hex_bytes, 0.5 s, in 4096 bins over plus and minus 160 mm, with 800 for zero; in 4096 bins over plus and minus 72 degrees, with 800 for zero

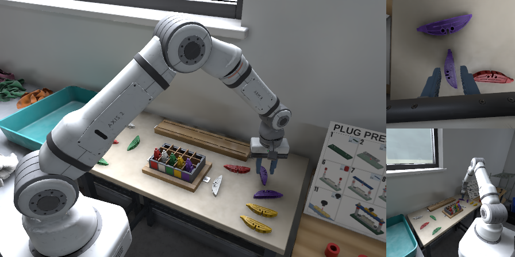R 237 641 687, 3 100 5, -100 2 8, 34. Base. Camera 688, 0 57 82, 100 0 0

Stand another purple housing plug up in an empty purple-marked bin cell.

9767FA7CE7F95E3880B9F800800800
